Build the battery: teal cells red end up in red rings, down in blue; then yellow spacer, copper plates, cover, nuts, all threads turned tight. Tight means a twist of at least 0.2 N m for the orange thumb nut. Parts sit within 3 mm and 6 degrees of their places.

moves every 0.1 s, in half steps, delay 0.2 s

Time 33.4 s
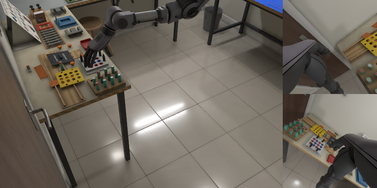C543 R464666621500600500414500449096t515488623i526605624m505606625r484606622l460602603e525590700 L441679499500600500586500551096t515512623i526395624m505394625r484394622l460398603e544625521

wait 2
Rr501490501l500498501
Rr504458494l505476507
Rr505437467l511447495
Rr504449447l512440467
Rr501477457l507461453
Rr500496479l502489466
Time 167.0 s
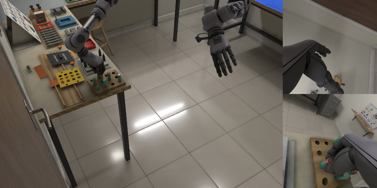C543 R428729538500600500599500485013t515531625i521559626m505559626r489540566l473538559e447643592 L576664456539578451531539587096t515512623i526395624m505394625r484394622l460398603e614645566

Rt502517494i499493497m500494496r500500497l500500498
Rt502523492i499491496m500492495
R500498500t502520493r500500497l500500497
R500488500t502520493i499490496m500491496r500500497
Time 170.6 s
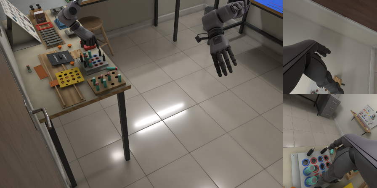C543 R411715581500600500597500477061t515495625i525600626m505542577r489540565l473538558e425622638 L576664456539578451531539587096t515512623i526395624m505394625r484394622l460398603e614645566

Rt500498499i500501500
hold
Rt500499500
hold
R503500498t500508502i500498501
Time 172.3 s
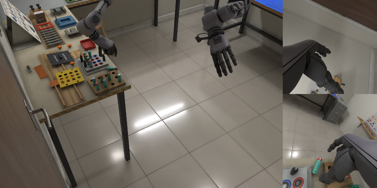C543 R442720562499600500600501494045t515506625i524587626m505544573r489540566l473538559e450642627 L576664456539578451531539587096t515512623i526395624m505394625r484394622l460398603e614645566

R501548502
R500532500
R498516501500500500500
hold
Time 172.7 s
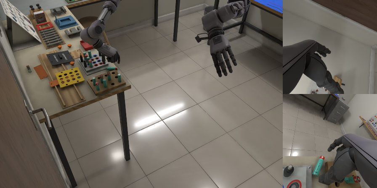C543 R444732561499600500600501495048t515504625i524589626m505544574r489540566l473538560e457646618 L576664456539578451531539587096t515512623i526395624m505394625r484394622l460398603e614645566

hold
hold
R503508500500502500500
R503516500501504502500t500504500i500496500l500500499
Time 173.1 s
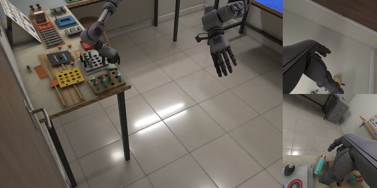C543 R444732561500600500600500495048t515504625i524589626m505544574r489540566l473538560e457646618 L576664456539578451531539587096t515512623i526395624m505394625r484394622l460398603e614645566

R503524500500504503500t500499500i500500499l500500499
R503526500498504501500t500503500i500496500
R501524502t500499500i500502500l500500501
R500520500l500500501
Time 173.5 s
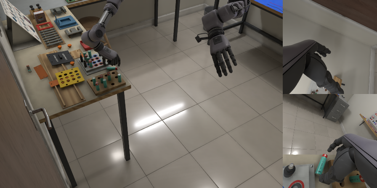C543 R445736561499600500600501493046t515505625i524588626m505544574r489540566l473538559e458647617 L576664456539578451531539587096t515512623i526395624m505394625r484394622l460398603e614645566

R499518498
R500516500
hold
R500502500
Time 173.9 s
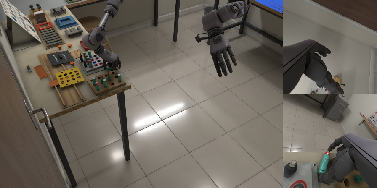C543 R445741561499600500600501492047t515505625i524589626m505544574r489540566l473538560e458647614 L576664456539578451531539587096t515512623i526395624m505394625r484394622l460398603e614645566

Rt500499500
hold
Ri500499500
Rt501502500i500496500
hold
Ri499496500
Rt500503500i500496500
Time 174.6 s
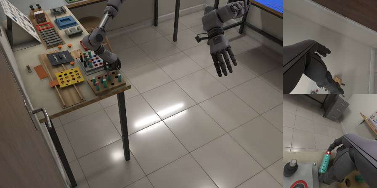C543 R445741561499600500600501492045t515505625i524587626m505544574r489540566l473538560e459647613 L576664456539578451531539587096t515512623i526395624m505394625r484394622l460398603e614645566

Ri500496500
Rt500498500i500500499
Rt500503500i500496500m500500499l500500499
Rt500508500i499492500m500500497r500500497l500500497
Rt500511500i499489500
Rm500500497r500500497
